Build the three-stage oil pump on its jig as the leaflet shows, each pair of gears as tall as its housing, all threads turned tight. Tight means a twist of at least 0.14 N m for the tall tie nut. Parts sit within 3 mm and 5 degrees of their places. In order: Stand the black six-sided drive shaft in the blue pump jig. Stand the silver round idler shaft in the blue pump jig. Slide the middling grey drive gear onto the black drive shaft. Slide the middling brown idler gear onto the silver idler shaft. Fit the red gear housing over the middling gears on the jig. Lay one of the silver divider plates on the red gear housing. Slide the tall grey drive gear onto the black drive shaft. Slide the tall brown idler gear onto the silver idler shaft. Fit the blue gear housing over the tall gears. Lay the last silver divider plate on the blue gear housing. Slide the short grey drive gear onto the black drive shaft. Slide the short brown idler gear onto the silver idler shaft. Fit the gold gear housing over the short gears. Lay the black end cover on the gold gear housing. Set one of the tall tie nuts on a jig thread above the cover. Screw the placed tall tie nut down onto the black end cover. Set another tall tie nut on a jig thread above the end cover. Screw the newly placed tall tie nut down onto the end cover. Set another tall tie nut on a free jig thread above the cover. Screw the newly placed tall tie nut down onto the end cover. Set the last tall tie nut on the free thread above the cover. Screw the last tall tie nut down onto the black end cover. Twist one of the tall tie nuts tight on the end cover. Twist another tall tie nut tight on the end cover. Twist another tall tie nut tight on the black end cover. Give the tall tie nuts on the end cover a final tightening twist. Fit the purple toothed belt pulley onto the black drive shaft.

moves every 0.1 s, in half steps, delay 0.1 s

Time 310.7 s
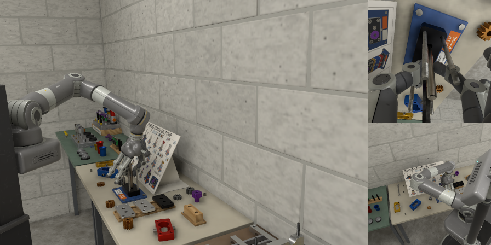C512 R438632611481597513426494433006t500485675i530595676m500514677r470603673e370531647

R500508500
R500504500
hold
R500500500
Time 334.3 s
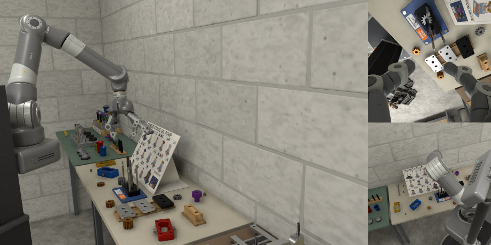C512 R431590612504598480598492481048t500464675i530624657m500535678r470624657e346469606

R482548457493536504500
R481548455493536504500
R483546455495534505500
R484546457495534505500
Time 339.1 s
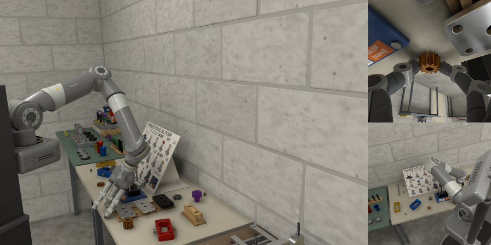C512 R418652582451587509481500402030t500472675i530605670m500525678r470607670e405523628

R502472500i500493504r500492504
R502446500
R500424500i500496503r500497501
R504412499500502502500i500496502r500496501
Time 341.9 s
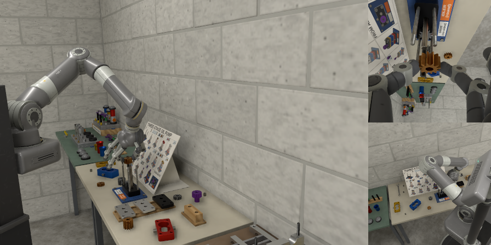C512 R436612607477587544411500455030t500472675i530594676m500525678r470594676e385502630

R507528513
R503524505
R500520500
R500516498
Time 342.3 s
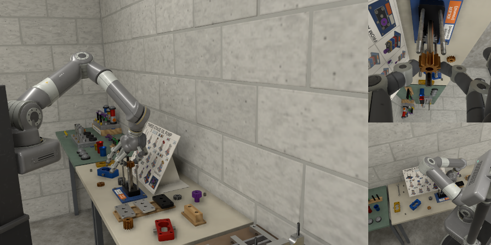C512 R437618610476587544411499454030t500472675i530594676m500525678r470594676e387507632

R500512500
hold
hold
hold
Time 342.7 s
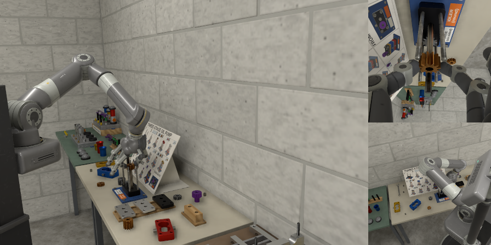C512 R437620610477587544411500454030t500472675i530594676m500525678r470594676e388509632

R500520500
R500542500
R500552500
R500554500
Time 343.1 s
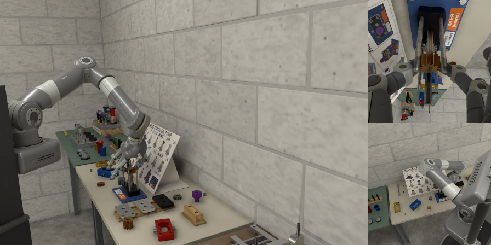C512 R437625610477587544411500454030t500472675i530594676m500525678r470594676e390513633

R500550498
R500542498
R498532500
R500522500
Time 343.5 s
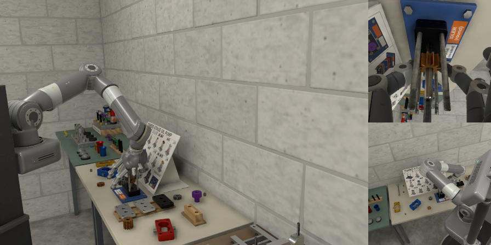C512 R437637610476587544411499454030t500472675i530594676m500525678r470594676e394521635

R500520498
R500520500
R500520500
R500518500
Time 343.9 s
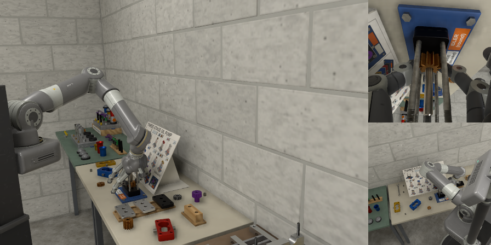C512 R437642610477587544411500454030t500472675i530594676m500525678r470594676e395525635

R500510500
hold
hold
hold
hold
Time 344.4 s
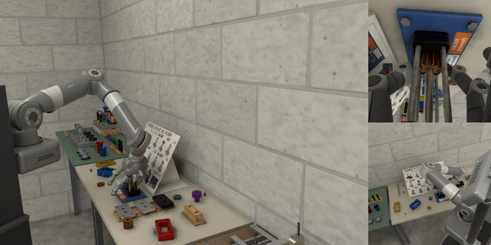C512 R437644610477587544411500454030t500472675i530594676m500525678r470594676e396527635

R500502500t500511497m500482494
Rt500501500m500499500
Rt500499500m500501500
Rt500498500m500502500
Rt500496500m500503500
Rt500495500i500509496m500505500r500509496
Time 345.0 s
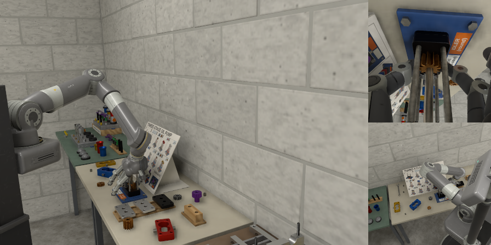C512 R437644610477587544411500454034t500470675i530594676m500528678r470594676e396527635

Rt500495500i500517491m500505500r500519490
Rt500498500i500517490r500518490
Rt500499500i500516489r500516490
Ri500514490r500513491
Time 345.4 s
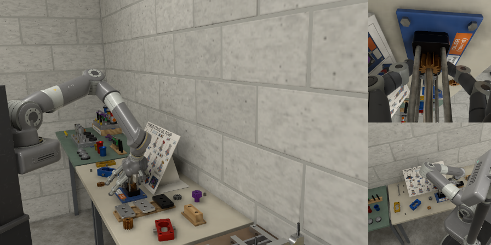C512 R437644610477587544411500454044t500465676i530608669m500533678r470610668e396527635

Ri500511492r500510492
Ri500507495
Rr500503497
Ri500501499
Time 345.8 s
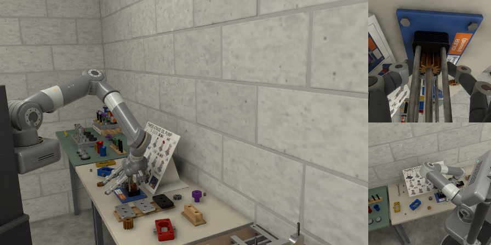C512 R437644610477587544411500454045t500465676i530624658m500533678r470623659e396527635

hold
R500486500498498500500t500491500i500502498m500508500
R500460500498494499500t500483500m500517500e482474502
R500438500497486497500t500493500m500507500e472458503
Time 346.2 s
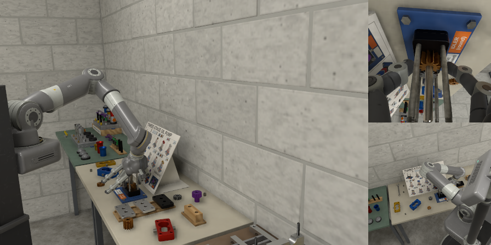C512 R437642610476587543412499453053t500461676i530623659m500537678r470624657e395526635

R500422500493480496500t500490500m500510500e463442498
R501412504491474496500t500485500m500514500e455432494
R501404504490470494500t500477500m500522500e451430491
R503410497490468492500t500478500m500523500
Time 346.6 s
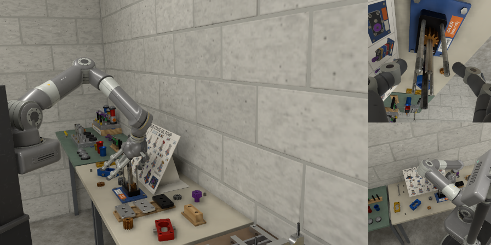C512 R437624610473590534421500439084t500446676i530623659m500553679r470624657e387514635

R507426486490468492500t500484500
R516450472492470492500t500490499m500508499
R526478453494470491500
R534506435494472493500t500497500
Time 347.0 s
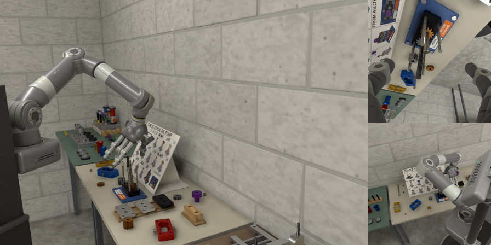C512 R440610605474594521438500422122t500428676i530623659m500572678r470624657e379502632

R541526422494472493500
R544534418494474491500
R542534416493474489500t500499500
R540534415495474489500
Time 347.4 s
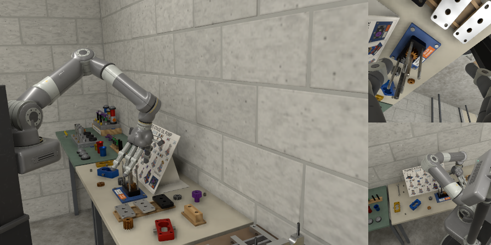C512 R449615587476596512456500410125t500425676i530623659m500573678r470624657e390504628

R541536414495474489500e553526479
R543536414495476489500e553528479
R542536416497476488500e551524474
R540536417497474486500
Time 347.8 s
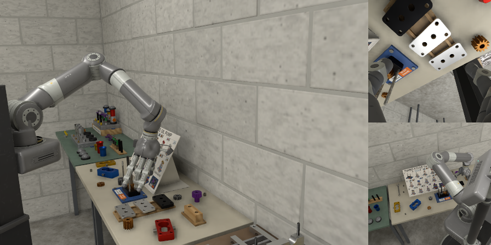C512 R458623568481598505475500403125t500425676i530623659m500573678r470624657e403509622

R541534414497474486500
R542534416497474488500
R542536414499474488500
R542536414499476488500
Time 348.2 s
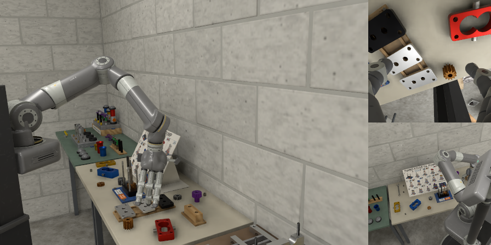C512 R468631549489599501496500400125t500425676i530623659m500573678r470624657e416513612

R542534416499476486500
R539532421499476488500
R535530428502478489500e540520443
R525522449500486492500e528516461
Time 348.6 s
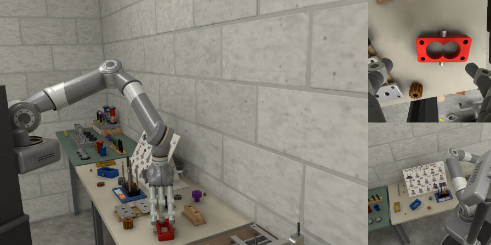C512 R477639530497600500515500401125t500425676i530623659m500573678r470624657e427517598

R511510479499494494500e510504483
R501500498
hold
hold
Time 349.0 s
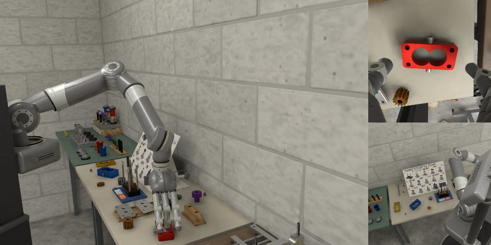C512 R479641525500600500520500402125t500425676i530623659m500573678r470624657e431518593

R500516500
R499530502
R498536500
R500536500500502500500
